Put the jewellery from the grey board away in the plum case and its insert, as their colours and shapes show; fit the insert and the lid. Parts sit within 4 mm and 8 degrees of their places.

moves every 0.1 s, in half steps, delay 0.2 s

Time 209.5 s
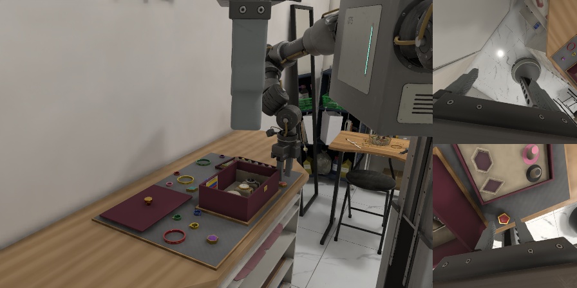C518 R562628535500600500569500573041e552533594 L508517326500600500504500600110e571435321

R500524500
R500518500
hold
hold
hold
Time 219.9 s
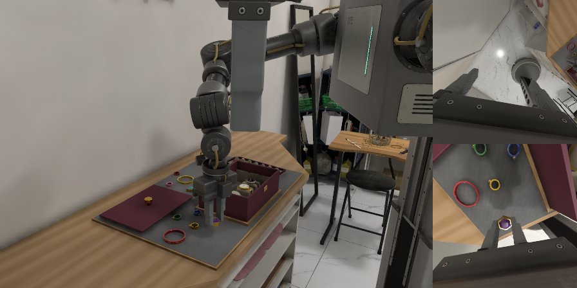C518 R503620455499600500574501567025e504524510 L508517326500600500504500600110e571435321

R553462638501492497500e514458632
R554484640501492497500e528482635
R554496640501494497500e540492632
R551500639502494499500e550494637
R551500639500492500500e567496637
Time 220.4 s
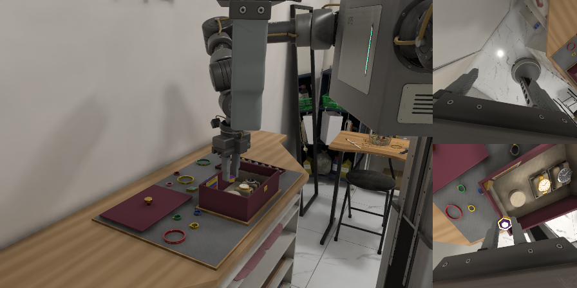C518 R515605487500600500569501572025e505510541 L508517326500600500504500600110e571435321

R551500639500492500500e584496641
R553500638500494500500
R552502636502494499500
R552508634502492499500
R548518630500492500500
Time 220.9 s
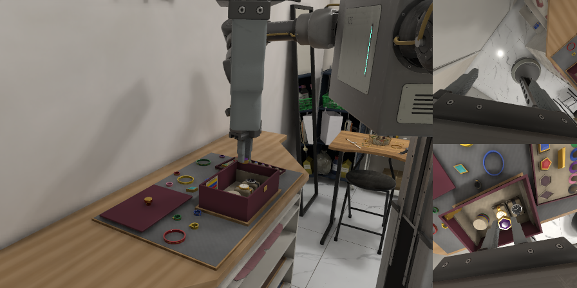C518 R528605525500600499565501576025e530508583 L508517326500600500504500600110e571435321

R539544607500494500500
R529572581
R515588546
R505586519
R500562504
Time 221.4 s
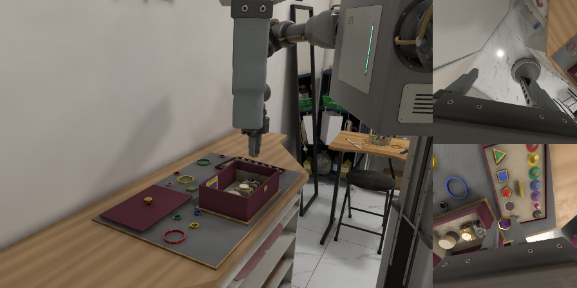C518 R538613551500600499561500579025e554512600 L508516326500600500504500600110e571435321

R500534500
R502512499
hold
R500500500
hold
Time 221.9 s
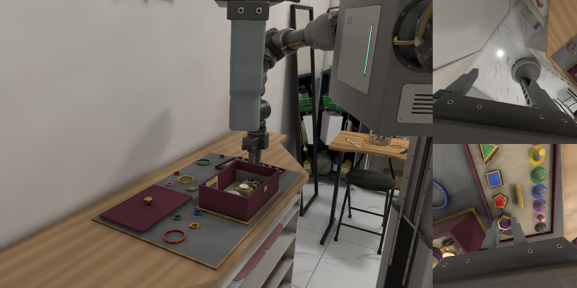C518 R539627553500600500561500579025e556519600 L508517326500600500504500600110e571435321

hold
hold
hold
hold
R500510500
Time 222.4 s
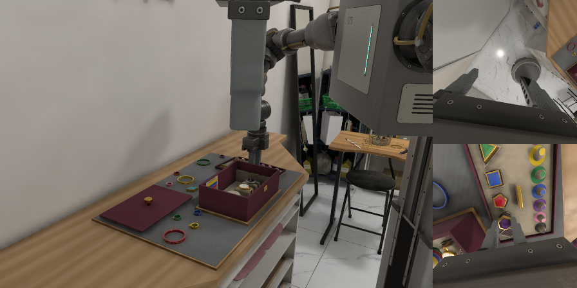C518 R539627553500600500561500579025e556519600 L508517326500600500504500600110e571435321

R500518500
R500520500
R500514500
R500510500
R500510500
R500508500
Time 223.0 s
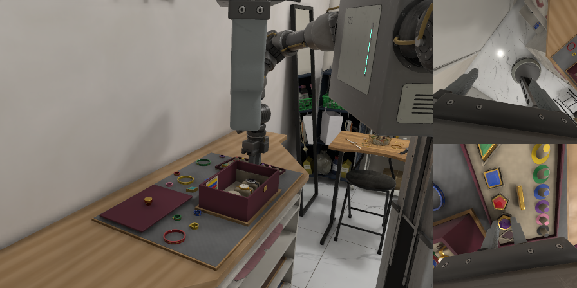C518 R538630553500600500561500579025e555521599 L508517326500600500504500600110e571435321

R500506500
hold
hold
hold
R500500500500498500510
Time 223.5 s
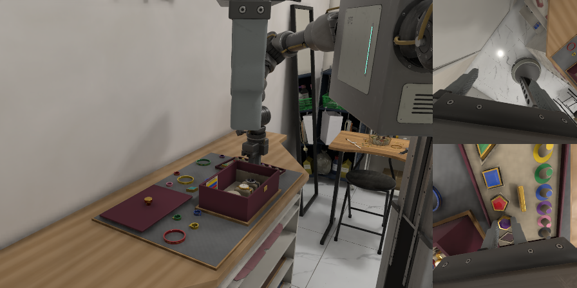C518 R538632553500600500561500579025e555522599 L508517326500600500504500600110e571435321

R500500500500498500507
hold
hold
R500494500
R498484501
R486472509
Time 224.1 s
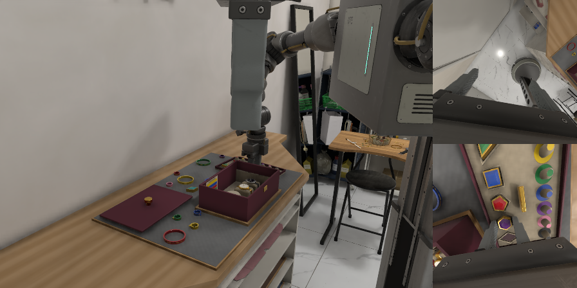C518 R538632553500600500560500580032e555522599 L508517326500600500504500600110e571435321

R466464524500498500500
R437468543500496500500e495466504
R410484560500494500500e484472498
R389496575500492500500e472482489
R379500581500492500500e463490482
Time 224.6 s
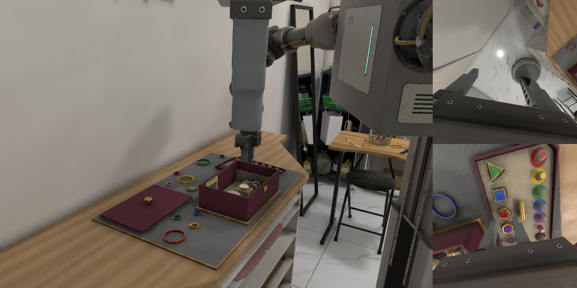C518 R530625559500600500559500581032e555517600 L508517326500600500504500600110e571435321

R380500583500492500500
R381498580503492501500
R396498570503494501500
R418498555501494502500
R446504538
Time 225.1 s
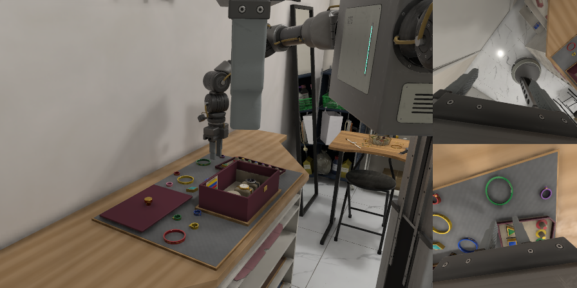C518 R498625580500600500553500585032e543515593 L508517326500600500504500600110e571435321

R474512521
R492514507
R501510502
hold
hold
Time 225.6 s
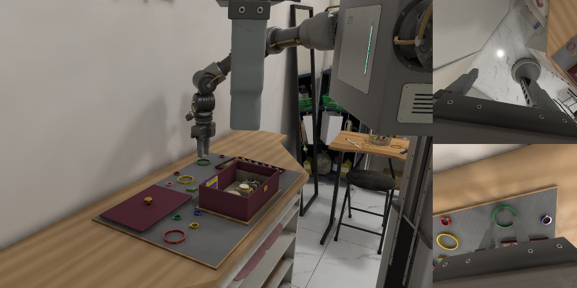C518 R491627586500600500551500586032e538518589 L508517326500600500504500600110e571435321

hold
hold
R502500499500500500540
hold
hold
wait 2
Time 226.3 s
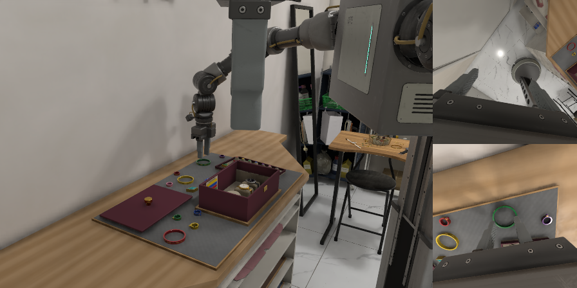C518 R491627585500600500551500586052e538518589 L508517326500600500504500600110e571435321

hold
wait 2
R500502500
R499508498
R499518498
R499528498
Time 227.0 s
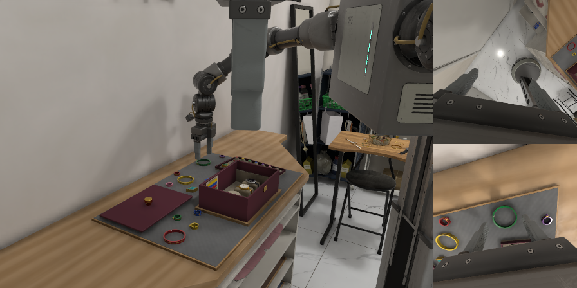C518 R491627585500600500551500586072e538518589 L508517326500600500504500600110e571435321

R500532500
R498526501
R501514502
hold
R500500500
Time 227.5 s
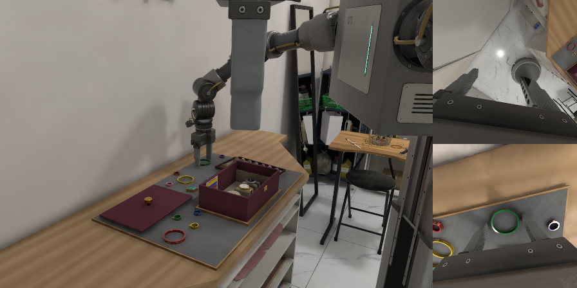C518 R490634585500600500551500586072e537522587 L508517326500600500504500600110e571435321

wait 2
R500500500500500500460
R500500500500500500460
R500500500500500500460
R500500500500500500460
R499498498500500500490
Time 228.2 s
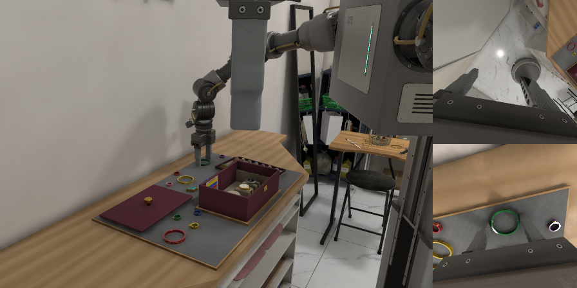C518 R490634585500600500551500586058e537523587 L508517326500600500504500600110e571435321

R502492493500500500490
R505480481500500500490
R516454451
R524426418e513448523
R531404392e504440516
